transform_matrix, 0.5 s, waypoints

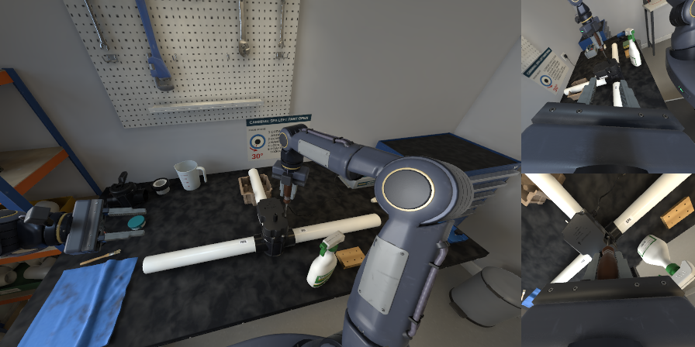R 500 -222 290, 1 -1 -100, -62 -79 0, 27. L 404 209 374, 14 -94 -30, -88 3 -48, 42. Base. Camera 57 -19 744, 78 -18 -61, -23 -97 0
right matrix: 0.786 -0.618 0.009 0.500 -0.618 -0.786 -0.007 -0.222 0.011 0.000 -1.000 0.290; gripper: 0.027
left matrix: -0.463 -0.876 0.136 0.404 -0.328 0.027 -0.944 0.209 0.823 -0.482 -0.299 0.374; gripper: 0.042
base: 0.000 0.000 0.000

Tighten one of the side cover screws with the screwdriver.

right matrix: 1.000 -0.010 0.009 0.499 -0.010 -1.000 -0.002 -0.222 0.009 0.002 -1.000 0.290; gripper: 0.000
left matrix: -0.463 -0.876 0.137 0.404 -0.328 0.026 -0.944 0.210 0.823 -0.482 -0.299 0.374
